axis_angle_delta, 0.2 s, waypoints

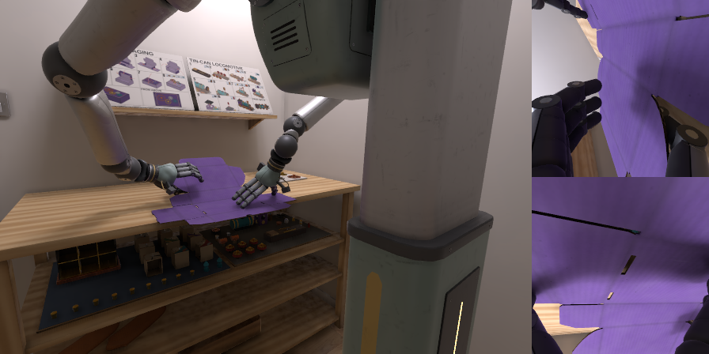R 495 -106 805, 46 21 -86, -32 95 6, 126, tips 0 -103 124, 23 103 128, 0 102 129, -23 103 128. L 642 76 866, 16 -94 -31, 47 35 -81, 46, tips 0 33 145, 23 -31 147, 0 -31 147, -23 -31 147. Base. Camera -278 398 1059, 80 -57 -18, -58 -82 1

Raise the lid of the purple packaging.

right position: -0.1 -0.2 -1.0; rotation: 0.63 -0.76 -0.14 3.5; thumb: 0.0 0.3 0.2; index: 0.0 -0.4 0.3; middle: 0.0 0.1 -0.1; ring: 0.0 -0.1 -0.1
left position: -1.3 0.1 0.9; rotation: 0.17 -0.86 -0.48 10.5; gripper: 4.3; thumb: 0.0 -0.4 -0.1; index: 0.0 0.0 0.0; middle: 0.0 0.0 0.0; ring: 0.0 0.0 0.0
base: 0.0 0.0 0.0
